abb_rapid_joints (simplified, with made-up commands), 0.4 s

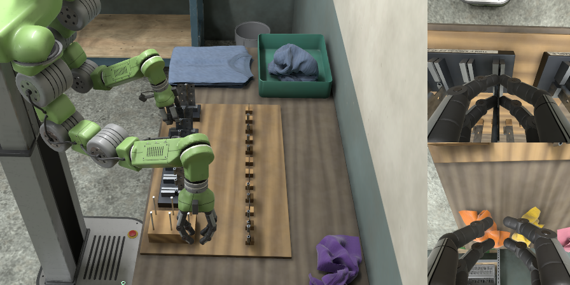R joints 28 9 74 36 42 -143 22, 508 -489 218, 0 -26 -97, 100 1 0, 13, tips 18 -15 146, 18 14 147, -18 15 147, -18 -14 147. L joints -19 -42 57 106 125 134 58, 383 115 106, 27 0 -96, 0 100 0, 0, tips 19 6 146, 18 -7 146, -18 -7 146, -18 8 146. Torso joints 757. Base. Camera 611 -1375 1369, -4 73 -68, 100 5 -2
T_ROB_R: MoveAbsJ [27.9,8.5,73.9,35.7,42.2,-143.1,22.1], v10, fine, tool0;
T_ROB_R: g_MoveTo 13.4;
T_ROB_R: Set_thumb [18.5,-14.9,146.2];
T_ROB_R: Set_index [18.4,14.5,146.6];
T_ROB_R: Set_middle [-18.4,14.7,146.6];
T_ROB_R: Set_ring [-18.4,-14.3,146.7];
T_ROB_L: MoveAbsJ [-19.3,-41.6,56.6,105.8,124.7,134.4,57.5], v10, fine, tool0;
T_ROB_L: g_MoveTo 0.0;
T_ROB_L: Set_thumb [18.6,6.4,145.9];
T_ROB_L: Set_index [18.4,-6.5,145.7];
T_ROB_L: Set_middle [-18.4,-7.0,146.0];
T_ROB_L: Set_ring [-18.4,7.6,146.0];
Set_torso [756.6];
Set_base [0.0,0.0,0.0];

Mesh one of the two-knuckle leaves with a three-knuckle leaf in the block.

T_ROB_R: MoveAbsJ [27.9,8.7,73.8,35.6,42.1,-143.1,22.1], v10, fine, tool0;
T_ROB_R: Set_thumb [18.4,-14.3,146.2];
T_ROB_R: Set_index [18.4,14.2,146.6];
T_ROB_R: Set_middle [-18.4,14.1,146.7];
T_ROB_R: Set_ring [-18.4,-14.1,146.8];
T_ROB_L: MoveAbsJ [-19.3,-41.2,55.8,105.8,125.3,133.6,58.1], v10, fine, tool0;
T_ROB_L: g_MoveTo 0.6;
T_ROB_L: Set_thumb [18.6,5.4,144.9];
T_ROB_L: Set_index [18.4,-3.1,144.2];
T_ROB_L: Set_middle [-18.4,-3.1,144.2];
T_ROB_L: Set_ring [-18.4,3.8,144.2];
Set_base [0.0,0.1,0.0];
